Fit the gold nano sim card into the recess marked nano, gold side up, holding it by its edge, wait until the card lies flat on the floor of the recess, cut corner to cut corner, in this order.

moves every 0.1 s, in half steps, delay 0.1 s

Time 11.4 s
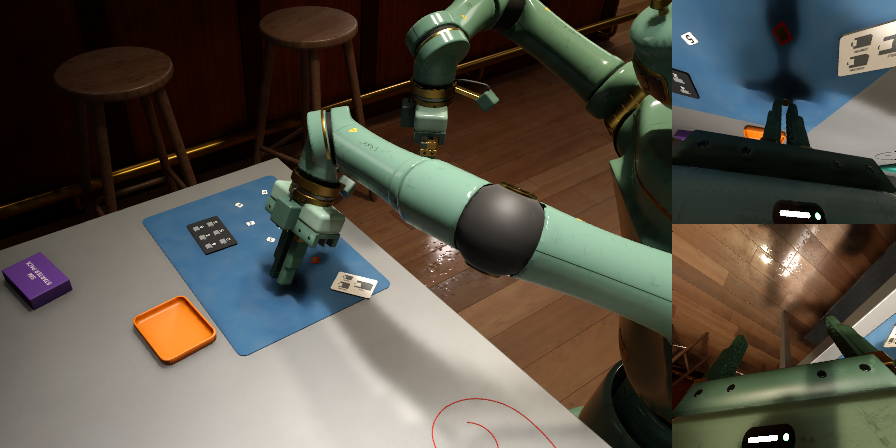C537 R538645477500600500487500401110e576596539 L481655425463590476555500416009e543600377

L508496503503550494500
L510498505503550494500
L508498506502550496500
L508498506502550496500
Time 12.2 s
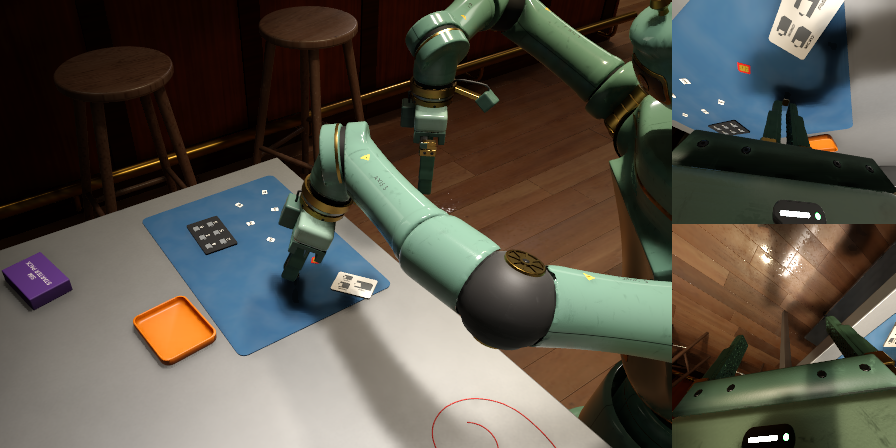C537 R538645477500600500487500401110e576596539 L484655427464593507481500402009e542608360

L513498505499550496500
L511498506499550496500
L513500505497548494500
L513498505496550496500
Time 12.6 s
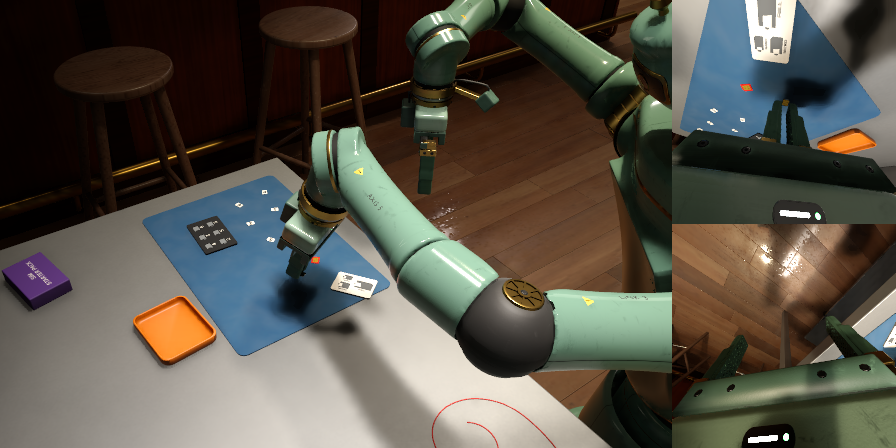C537 R538645477500600500487500401110e576596539 L487654428473594518446501416009e541613357

L513498505497550497500
L514498503497550497500
L514500503496550496500
L514498506494550497500
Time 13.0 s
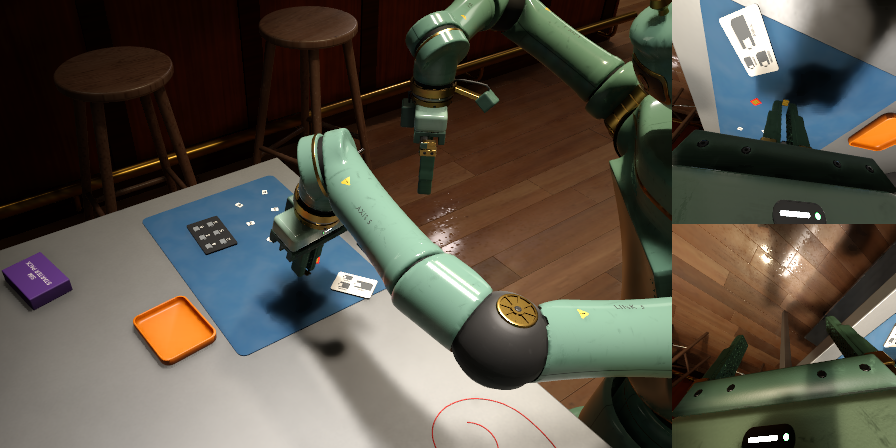C537 R538645477500600500487500401110e576596539 L490654429484596524418501442009e541616358

L515498505496550498500
L514498503496550498500
L514500503494550500500
L514500503494548500500
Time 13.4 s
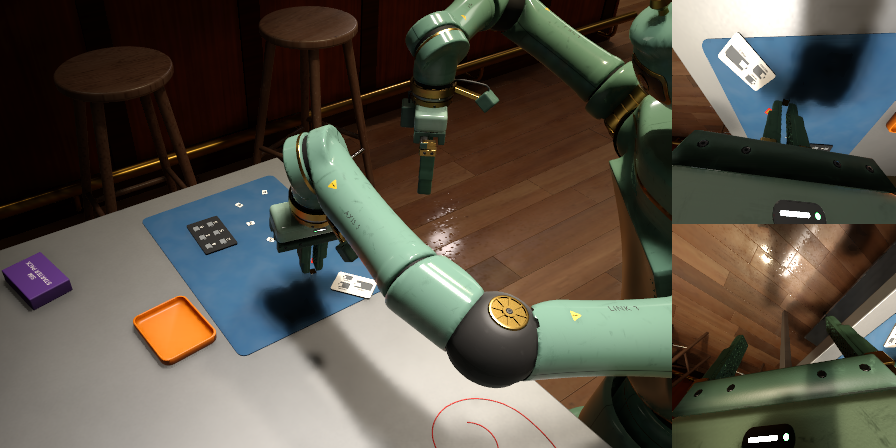C537 R538645477500600500487500401110e576596539 L492654430495597525403501477009e540618361

L515500502494548500500
L514498501494550500500
L515500502496550501500
L515500502496550501500
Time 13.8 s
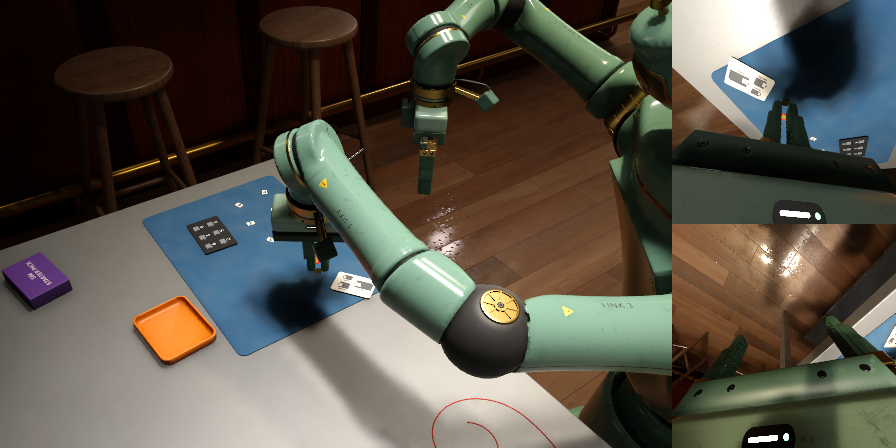C537 R538645477500600500487500401110e576596539 L495655431504598521401501515009e539619365

L516500499494550503500
L516500499494550503500
L516500499494550503500
L513498499496548504500
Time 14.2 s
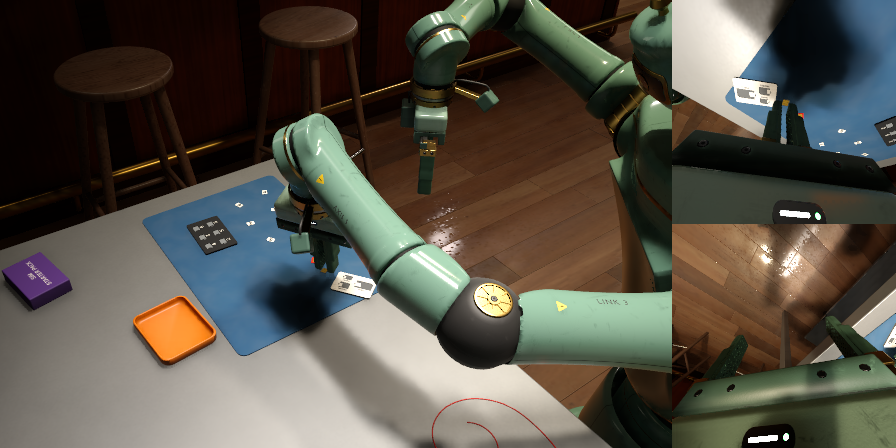C537 R538645477500600500487500401110e576596539 L499655431510598514414501551009e538620369

L514498501496548504500
L514500498496550504500
L514500498496550504500
L513500499497550503500
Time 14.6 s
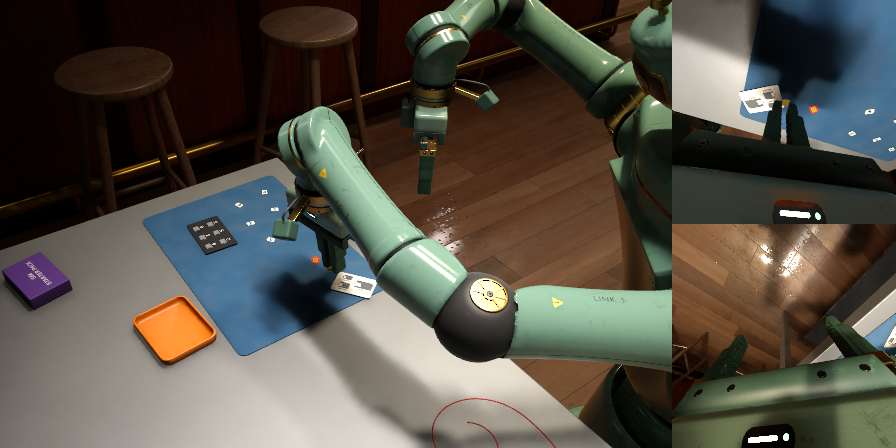C537 R538645477500600500487500401110e576596539 L501655430511599507439501579009e538621371

L513500499498550504500
L514502498497550506500
L513502496498550507500
L511500498500548506500e500498494
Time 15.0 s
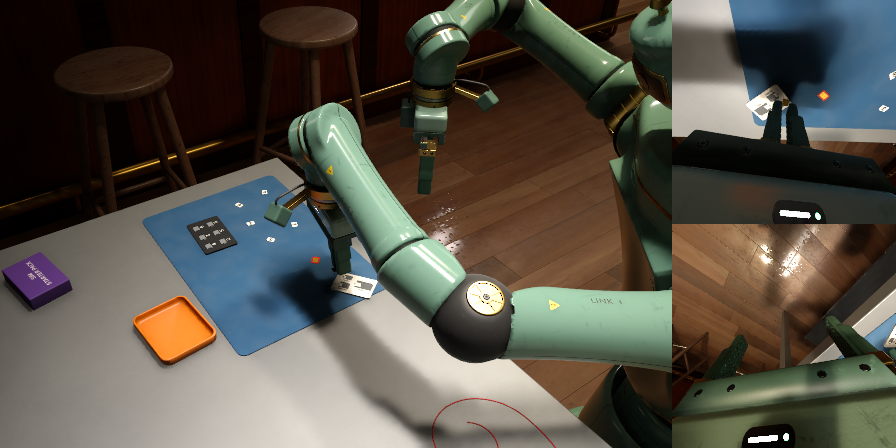C537 R538645477500600500487500401110e576596539 L504656430509600501473501596009e538623371

L510502496500550506500e500496492
L510502496500550506500e500502492
L511502498501548504500e499504493
L509502498501542504500e500504492
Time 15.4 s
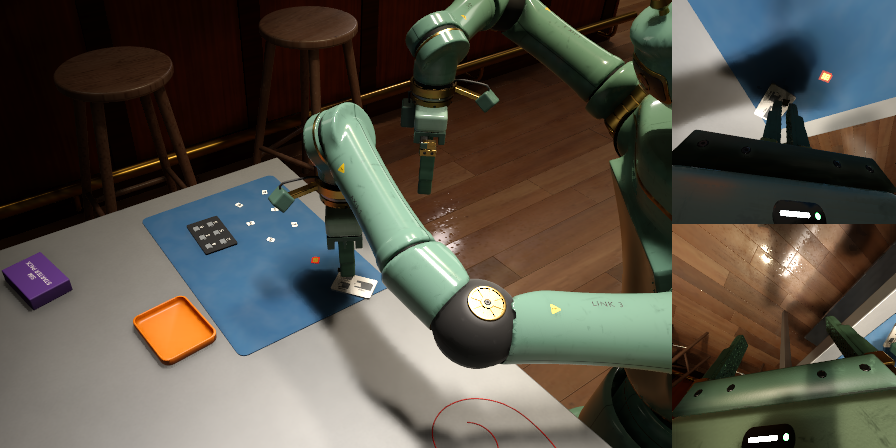C537 R538645477500600500487500401110e576596539 L506656430505600499511501599009e538623369

L507502499501536504500e500504492
L507504499500524503500
L506506500500514500500e500500494
L503502500500506500500
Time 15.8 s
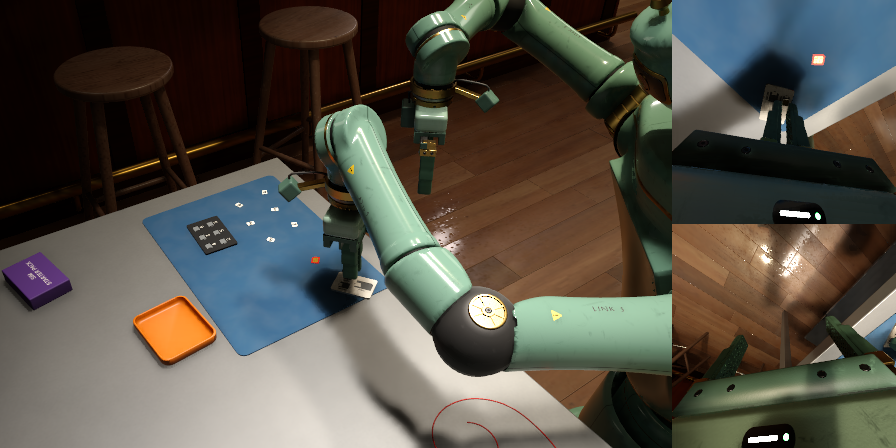C537 R538645477500600500487500401110e576596539 L507657429502600498534501594009e538624368

hold
hold
hold
L503506500
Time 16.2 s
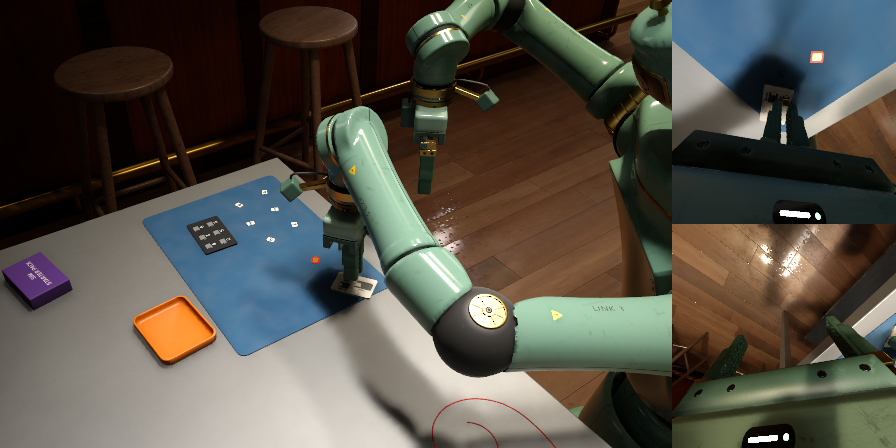C537 R538645477500600500487500401110e576596539 L507658429502600498535501594009e538623368

L504510502
L503508500
L500504500
hold
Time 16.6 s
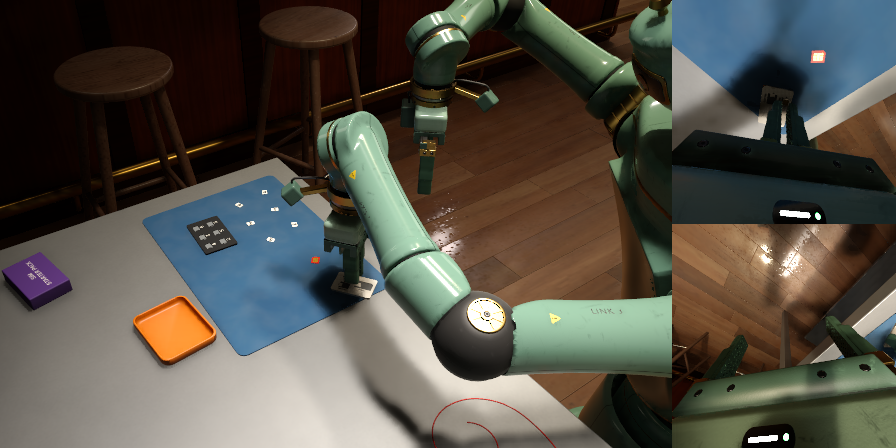C537 R538645477500600500487500401110e576596539 L508660430502600498535501594009e538625368

L503500500
L503500500
hold
hold
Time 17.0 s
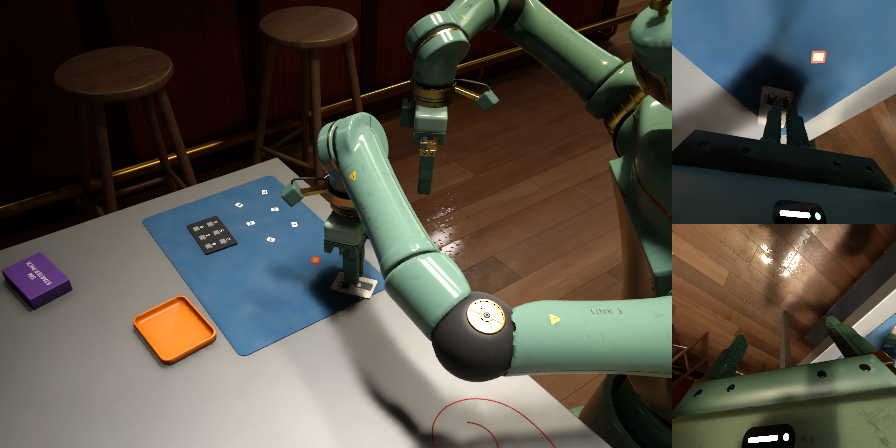C537 R538645477500600500487500401110e576596539 L508660430502600498535501594009e538625368

hold
L500500497
hold
hold
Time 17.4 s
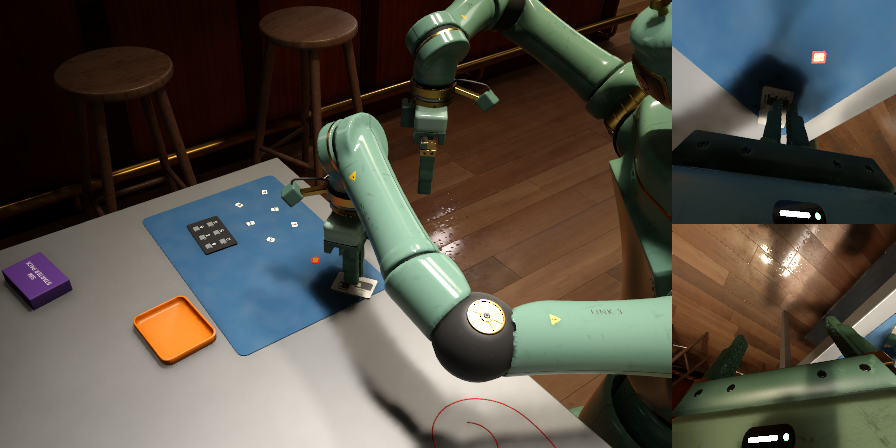C537 R538645477500600500487500401110e576596539 L508660429502600498535501594009e538625368

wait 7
L503500500
hold
L504500499
hold
hold
L501500499
hold
hold
hold
L501502499500500500505
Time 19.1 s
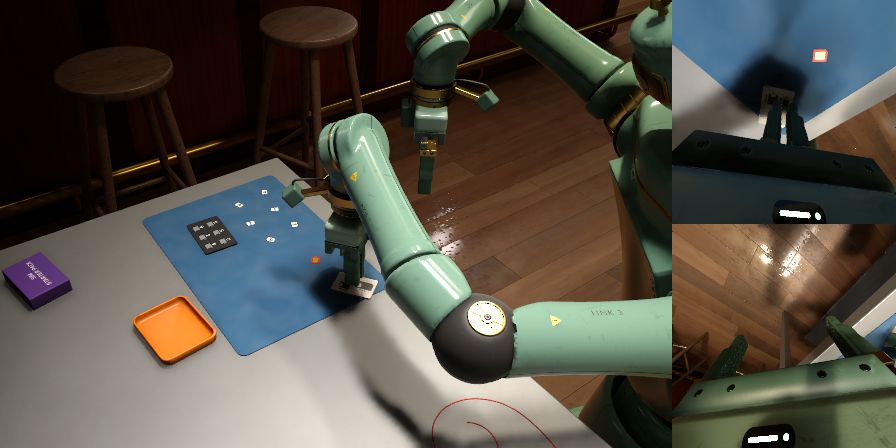C537 R538645477500600500487500401110e576596539 L508660429502600498535501594009e538625367

hold
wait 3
L503498500
L503494500
L504486499
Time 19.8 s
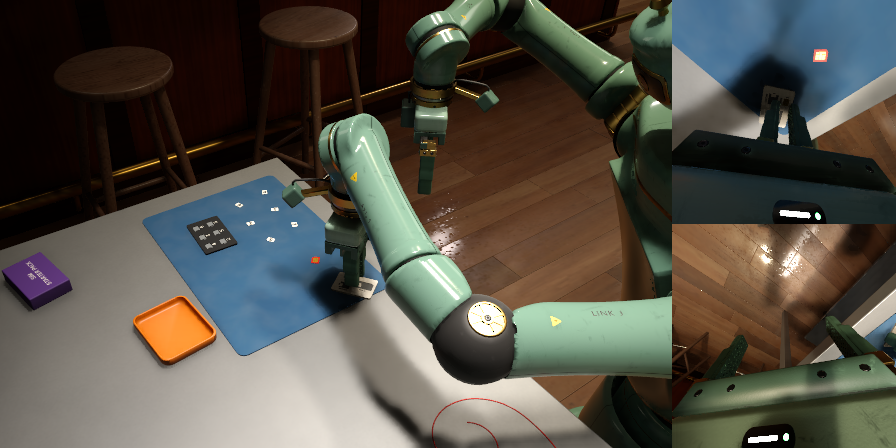C537 R538645477500600500487500401110e576596539 L508660429502600498535501594014e538625367

L506476497
L512468495
L516466494
L513478496
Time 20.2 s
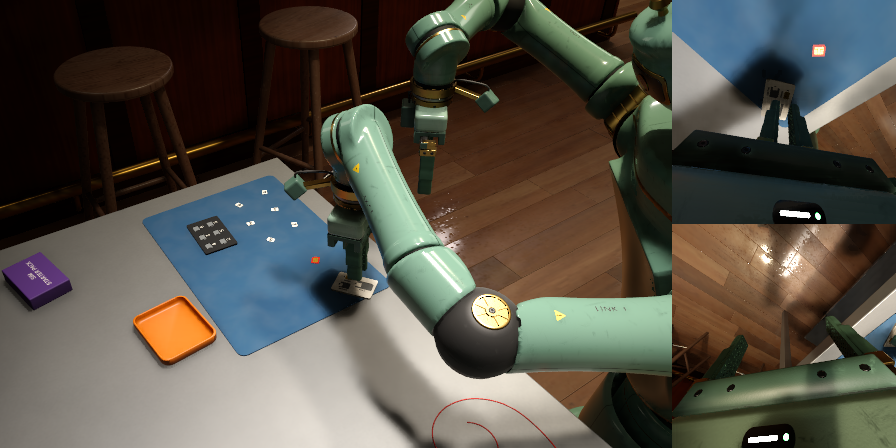C537 R538645477500600500487500401110e576596539 L510654428502600498535501594014e539620366

L507492499
hold
hold
L500476500500500500527
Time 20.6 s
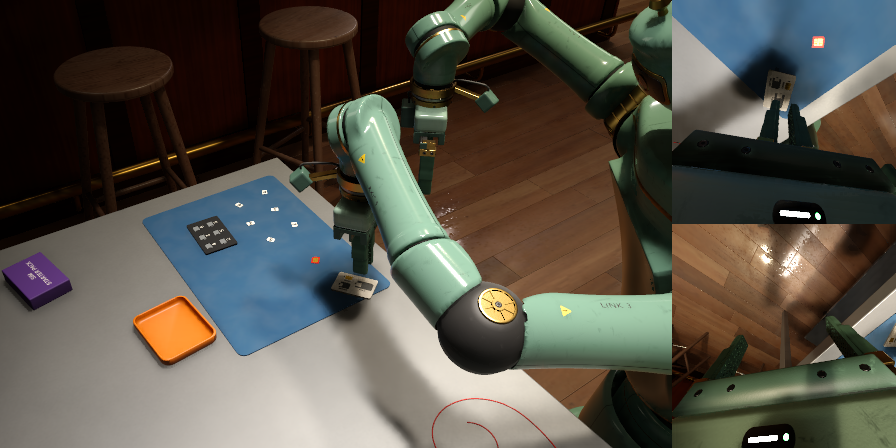C537 R538645477500600500487500401110e576596539 L511653428502600498535501594014e539619365

L500452500
L503424500
L501410499e518420511
L500420500
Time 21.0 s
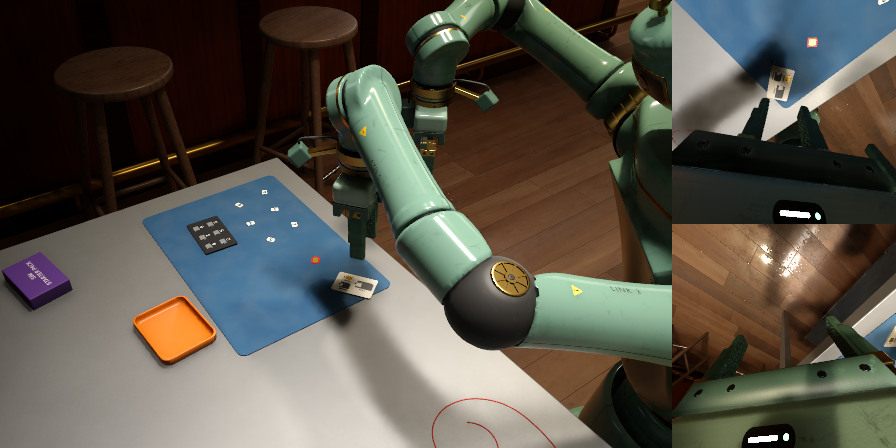C537 R538645477500600500487500401110e576596539 L511638428502600498535501594041e541607367

L500440500
L500468500
hold
hold
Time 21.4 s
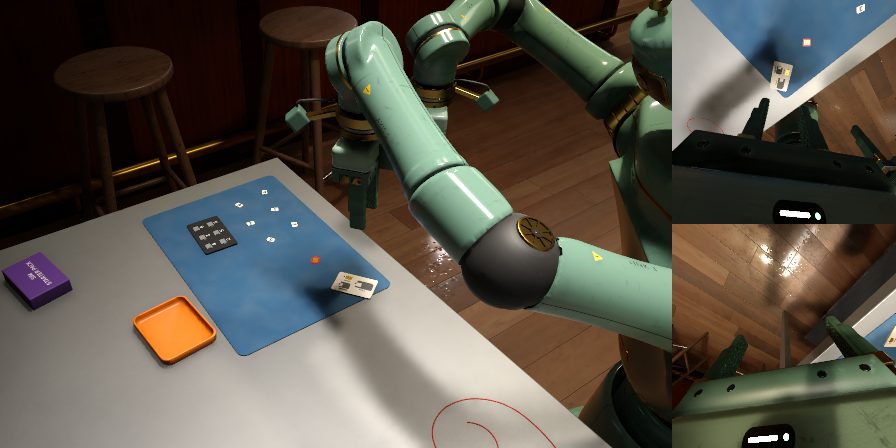C537 R538645477500600500487500401110e576596539 L511630428502600498535501594041e543600369

hold
L503498500
hold
hold
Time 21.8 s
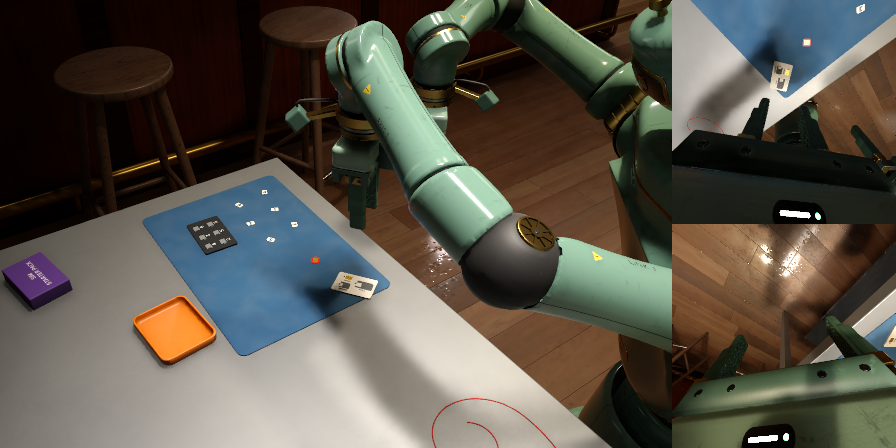C537 R538645477500600500487500401110e576596539 L511630428502600498535501594041e543600369

hold
hold
hold
hold
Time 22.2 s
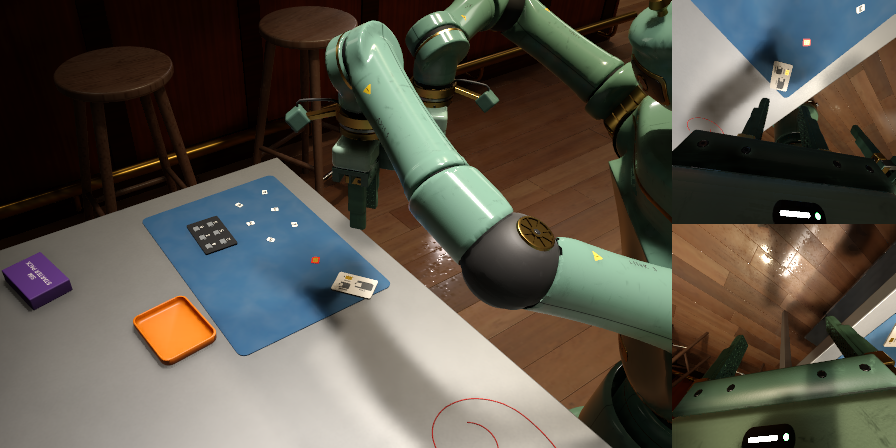C537 R538645477500600500487500401110e576596539 L511630428502600498535501594041e543600369

hold
hold
hold
hold
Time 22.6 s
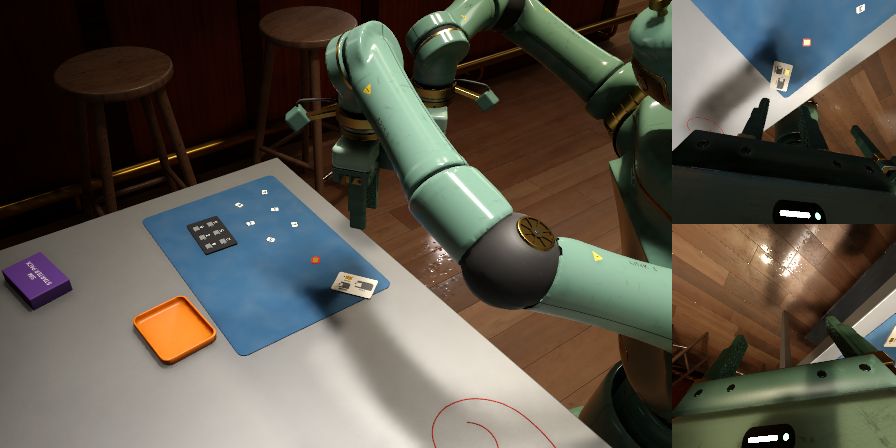C537 R538645477500600500487500401110e576596539 L511630428502600498535501594041e543600369

hold
hold
hold
hold
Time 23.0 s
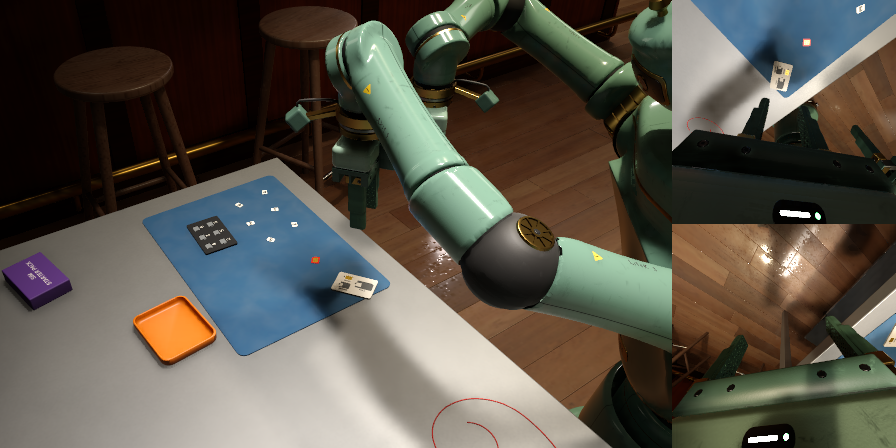C537 R538645477500600500487500401110e576596539 L511630428502600498535501594041e543600369

hold
hold
hold
hold
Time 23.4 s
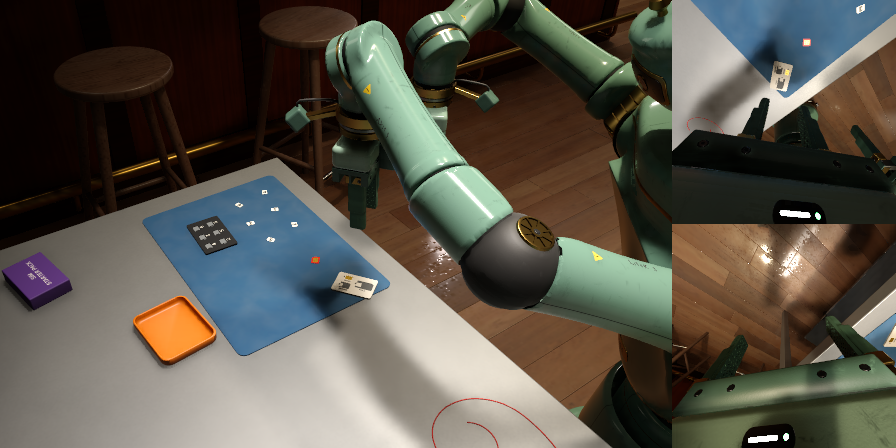C537 R538645477500600500487500401110e576596539 L511630428502600498535501594041e543600369

hold
hold
hold
hold
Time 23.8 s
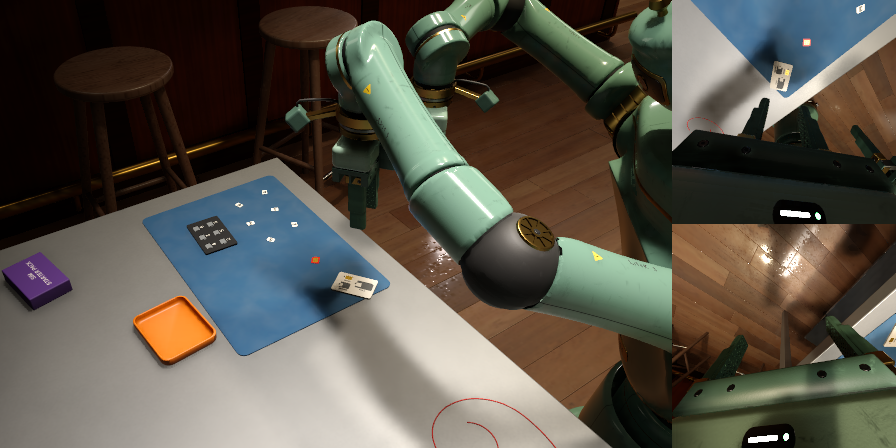C537 R538645477500600500487500401110e576596539 L511630428502600498535501594041e543600369

done
